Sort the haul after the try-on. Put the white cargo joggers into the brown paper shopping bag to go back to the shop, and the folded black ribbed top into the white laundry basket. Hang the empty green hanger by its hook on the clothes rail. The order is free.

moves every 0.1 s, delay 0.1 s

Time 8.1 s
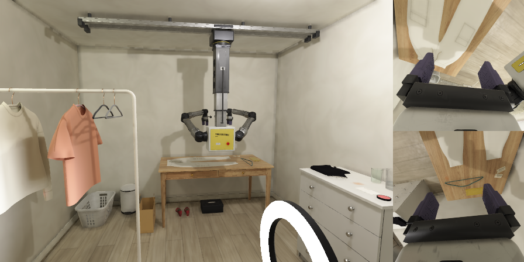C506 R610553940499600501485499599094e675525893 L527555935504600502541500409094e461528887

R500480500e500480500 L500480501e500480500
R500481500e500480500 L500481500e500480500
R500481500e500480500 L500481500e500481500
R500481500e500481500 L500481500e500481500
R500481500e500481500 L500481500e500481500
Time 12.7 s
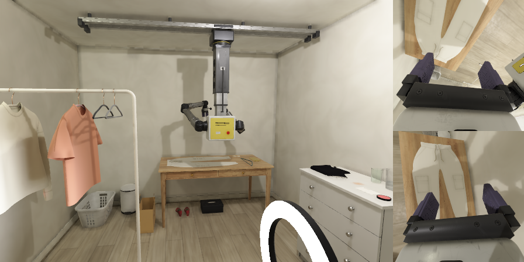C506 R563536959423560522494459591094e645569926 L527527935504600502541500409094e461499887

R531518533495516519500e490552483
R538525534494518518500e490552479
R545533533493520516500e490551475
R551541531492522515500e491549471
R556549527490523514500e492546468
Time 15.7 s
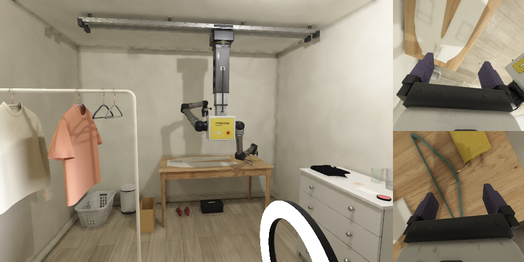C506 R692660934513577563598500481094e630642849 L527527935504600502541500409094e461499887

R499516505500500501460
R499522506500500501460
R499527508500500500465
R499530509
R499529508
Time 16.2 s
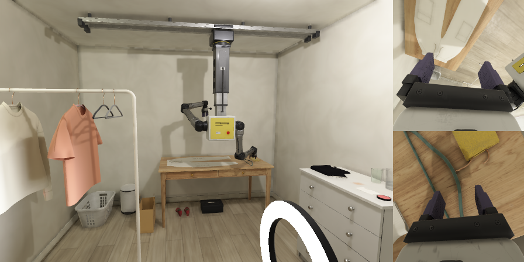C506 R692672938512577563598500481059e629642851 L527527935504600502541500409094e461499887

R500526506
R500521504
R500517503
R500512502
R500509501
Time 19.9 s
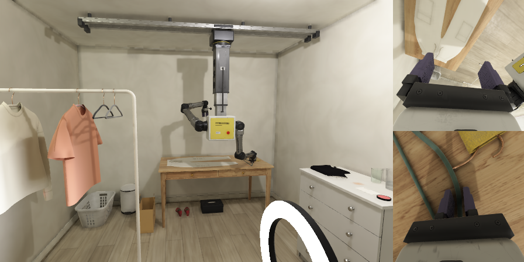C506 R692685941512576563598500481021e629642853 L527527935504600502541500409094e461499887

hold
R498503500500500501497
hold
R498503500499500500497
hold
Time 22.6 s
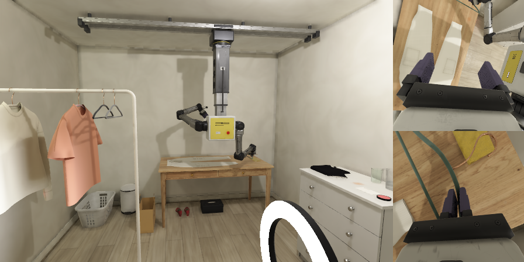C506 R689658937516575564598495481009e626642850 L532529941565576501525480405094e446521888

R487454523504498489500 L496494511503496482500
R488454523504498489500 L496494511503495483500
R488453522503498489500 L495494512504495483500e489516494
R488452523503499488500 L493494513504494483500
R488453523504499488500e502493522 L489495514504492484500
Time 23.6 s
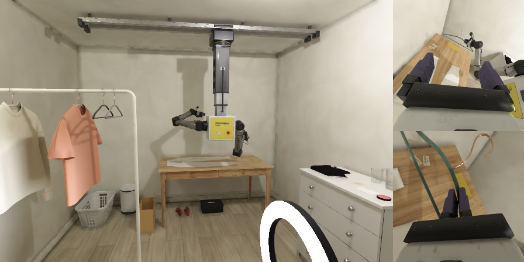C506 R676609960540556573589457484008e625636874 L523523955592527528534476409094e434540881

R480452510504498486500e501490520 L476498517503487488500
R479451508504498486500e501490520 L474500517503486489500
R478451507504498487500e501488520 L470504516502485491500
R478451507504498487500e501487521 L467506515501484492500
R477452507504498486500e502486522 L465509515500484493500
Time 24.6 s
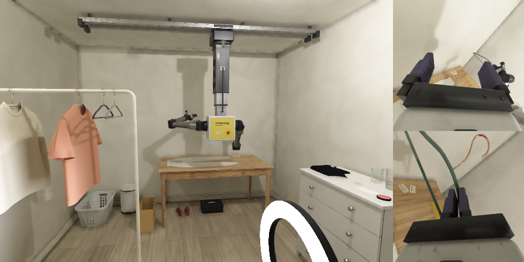C506 R651554969554517582556420480007e627620898 L488528973562495578572463441094e423546865

R479459501504498489500e500480520 L484527501496488500500
R480462498503499490500e498481518 L489533497494489502500e501469492
R480463495503499491500e497480518 L493539494493489504500
R476460492503498491500e495477519 L497545490491490506500
R473458488503498490500e492474520 L499551486488490507500e505479500
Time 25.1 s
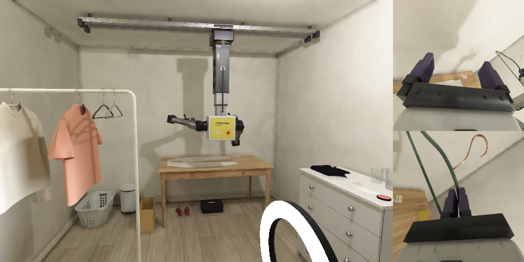C506 R639531969554501584539411476007e626609909 L479544973542502591584460463094e422531859

R472456486503499490500e490471520 L498553482487491508500e504487500
R473457486503499491500e490469520 L499552478486492510500e501493501
R473456486503499491500e489467519 L500549475486494510500e500497501
R473458487502498491500e489466517 L501547473486495510500e500500500
R476462488502498492500e490469514 L500544471485496510500e499503499
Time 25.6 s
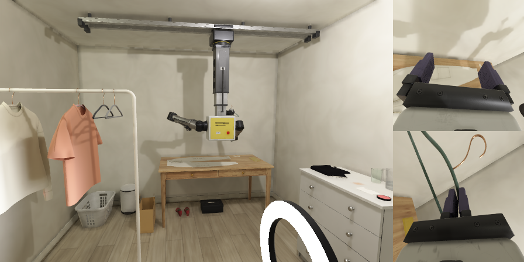C506 R624507961551487585523407472007e620593920 L479572962525530592594468485094e424524859

R480469490502499493500e491474510 L501542470485498511500e497506498
R486478493502500495500e494482507 L501540468485499511500e496508498
R492487496 L501537466485500510500e496510496
R496494499501499499500 L501534465485501510500e495513495
L500531465485501510500e494515494
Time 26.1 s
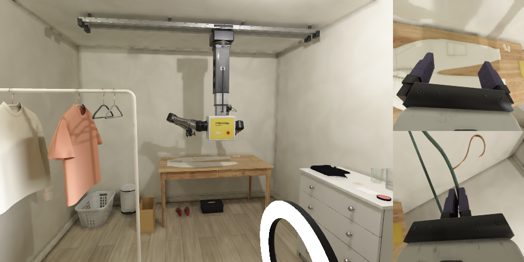C506 R615493957548480585514406470007e616580925 L479593947513555582598483496094e422528857

L501527468486501509500e495515495
L501522474489502507500e496514496
L500515482493502505500e497509497
L500509489495501503500e499507499
L500505495e500504500
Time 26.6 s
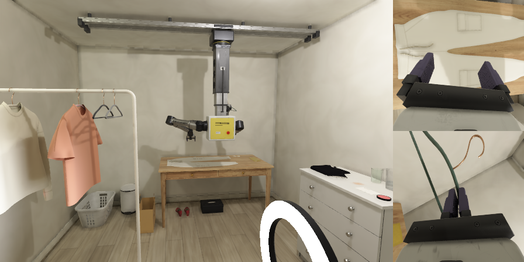C506 R615492956547479586513406469007e616580925 L479608929504575566600498495094e419536855

L500501499
hold
hold
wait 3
B500500501
B500501505
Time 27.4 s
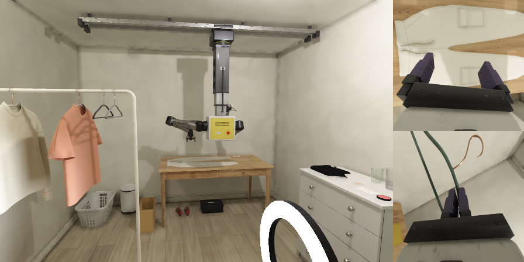C506 R615492957547479586513406469006e616580926 L479609928504577564600499495094e419537854

B500503510
R500500499 B500505516
B500507521
R500500500 B500509527
B501511532
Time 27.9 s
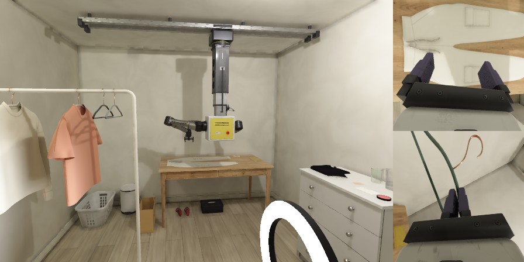C506 R605492958543479588515406470006e609580927 L471609923500577564600499501094e416537847

B501513536
B501516541
B502518546
L499500500500500501500 B503520551
B504522555
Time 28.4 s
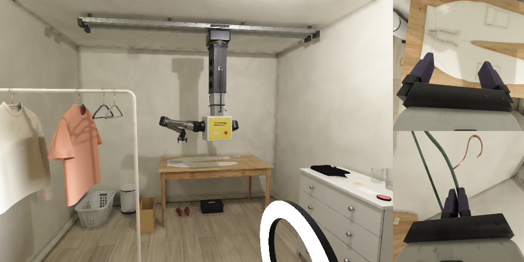C506 R578492962530479593519406473006e585580932 L451609908491577564599499514094e406537824

B506525559
B508528563
B510530566
B512532569
B515534572
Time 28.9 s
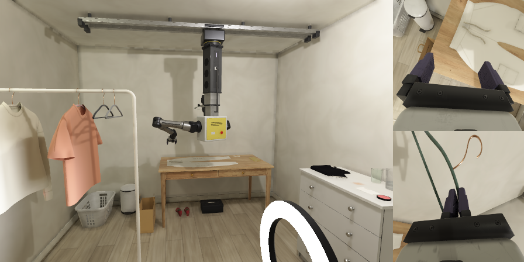C506 R524492961506479598525406478006e543580934 L415609876475577559592500539094e394537788

B518535576
B521536578
B525537580
B528537582
B531536583
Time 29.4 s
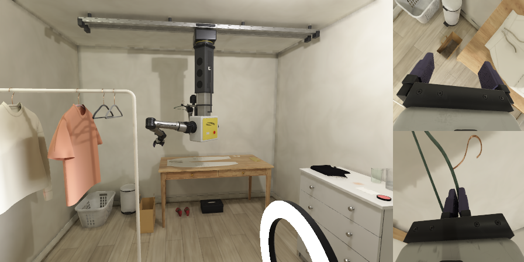C506 R460492947477479595531406487006e487580926 L380609833459577549577500564094e386537743

B535535584
B537534584
B540532585
B542528585
B543525585
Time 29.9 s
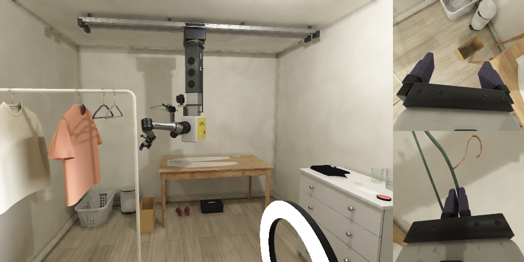C506 R392492917448479583533406497006e426580906 L353609785445577533552500585094e388537701

B544523584
B544519583
B544515582
B544512580
B542509578
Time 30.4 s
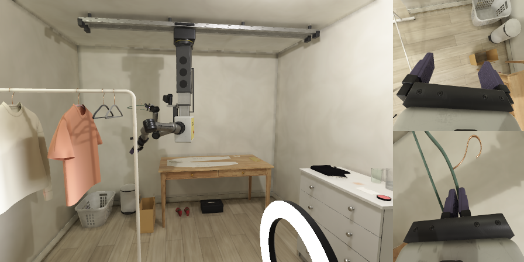C506 R337492878424479562532406508006e372580877 L341609740437577514522500597094e401537670

B540507576
B537504573
B535501570
L500500501 B533499567
R500500500500500500508 B530498563
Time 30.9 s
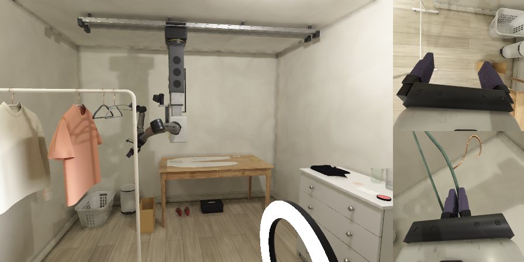C506 R301492837410479538529406516006e334580844 L344609705436577496494500600094e421537654

B526497560
B523496556
B521495552
B518495547
B515495542
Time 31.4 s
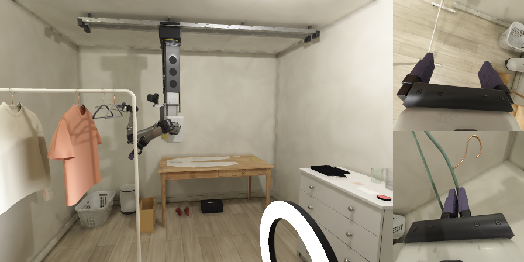C506 R283492804404479518525406522006e314580817 L353609685438577483473500596094e440537651

B513495537
B511496532
B509497527
B507497523
B505497517
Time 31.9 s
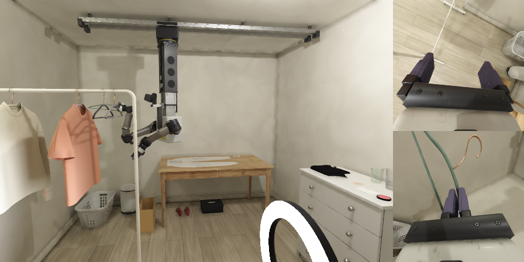C506 R278492784402479506522406525006e305580800 L362609675441577475461500592094e454537653

B503498511
B501500506
B502500504
B505497507
B510494514
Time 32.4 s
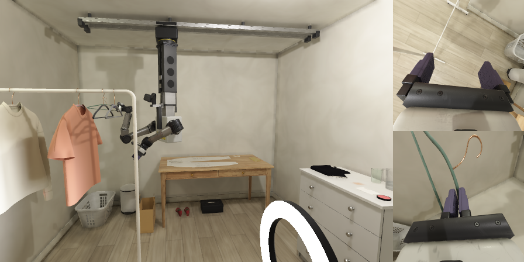C506 R277493779402479502521406526006e304580795 L365609673442577473458500591094e458537654

B516492522
B522488529
B527484536
B532481543
B536478549
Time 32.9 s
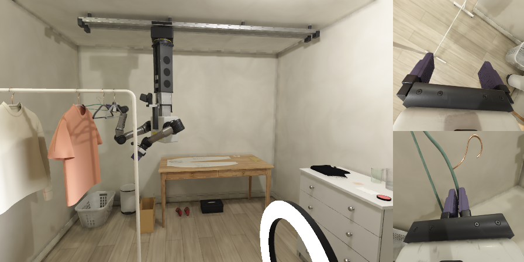C506 R268492765402479494518406528006e294580783 L366609667444577468450500587094e460537657

B539473554
B542467559
B545463563
B547459566
B547454569
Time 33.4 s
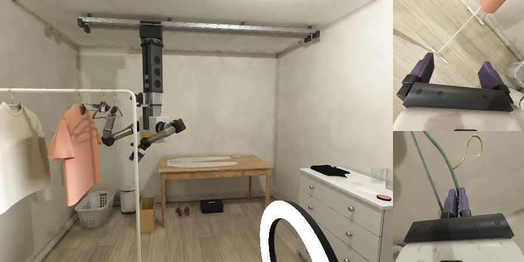C506 R250492729407479471511406531006e272580755 L368609656454577455431500572094e462537667

B546449572
B544445573
B542442574
B539440574
B534439572
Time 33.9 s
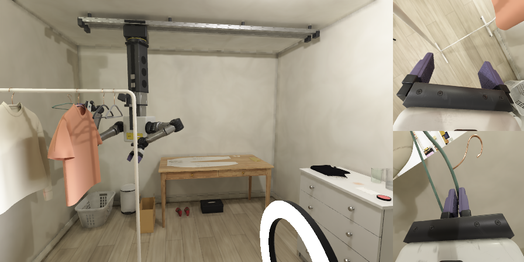C506 R235492690418479446502406533006e250580721 L368609653468577444414500550094e456537688

B530440570
B525441567
B520443563
B517446560
B513451555
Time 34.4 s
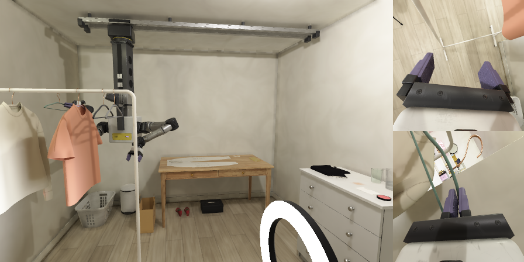C506 R228492662435479427494406533006e235580694 L367609660483577438404500527094e443537716

B509456549
B506461544
B504467538
B503474531
B501480523
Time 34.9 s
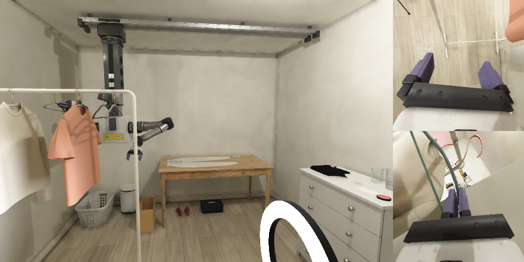C506 R228492647448479417488406531006e229580679 L365609669494577436400500510094e430537738

B500486516
B501493508
hold
hold
hold
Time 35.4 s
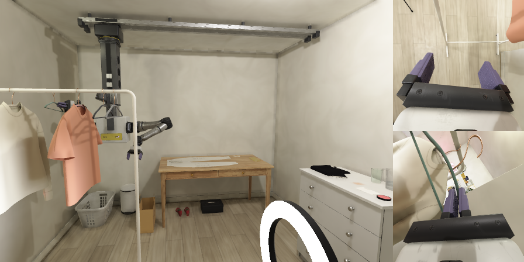C506 R229492644452479415487406531006e228580675 L365609671496577436400500506094e425537744

hold
hold
hold
R500502495
R500505488
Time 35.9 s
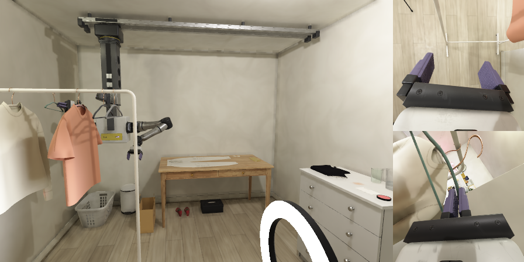C506 R229492644452479415487406531007e228580675 L365609672496577436400500506094e425537744

R500509478
R500512470
R500515462e492511504
R500517458e490510504
R500518456500499501508e493508503
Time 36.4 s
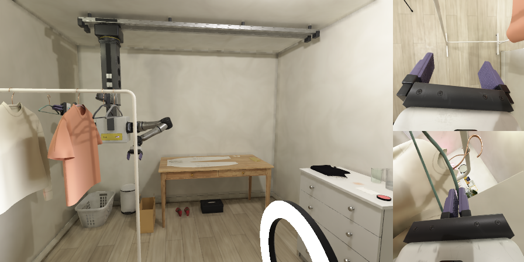C506 R229499628451479415487406531007e226585677 L365609672496577436400500506094e425537744

R502517456e497505502
R504514458
R506511460
R509508463e504491496
R511504466
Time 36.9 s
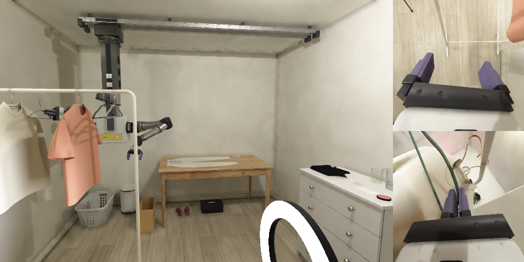C506 R231506607452479415487406531007e226587678 L365609672496577436400500506094e425537744

R512501468
R513499470
R512496473
R511493477
R508489482
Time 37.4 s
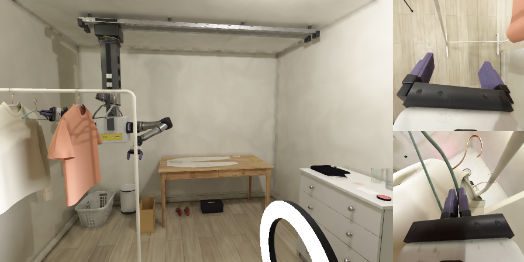C506 R237507588452479415487406530007e230578675 L365609672496577436400500506094e425537744

R506485487e503477494
R504481492
R502480496
R502480499
R501481500
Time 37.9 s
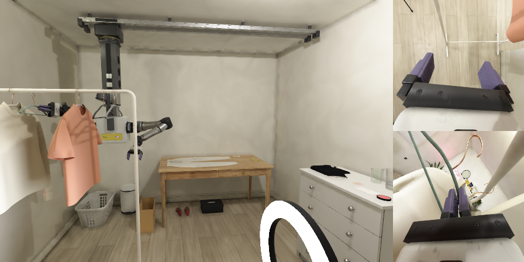C506 R240499583452479415487406530007e233567672 L365609672496577436400500506094e425537744

R500483500
R499486501
R499490501
R500494500
R500497500
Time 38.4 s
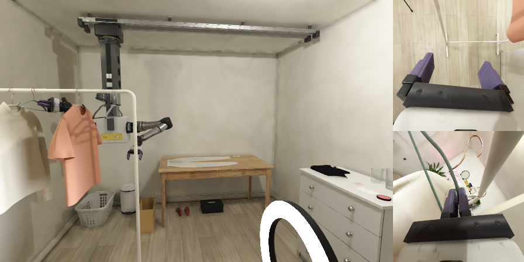C506 R240491583452479415487406530007e235560671 L365609672496577436400500506094e425537744

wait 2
R500500500
hold
R500498501
R499497502
R499494503
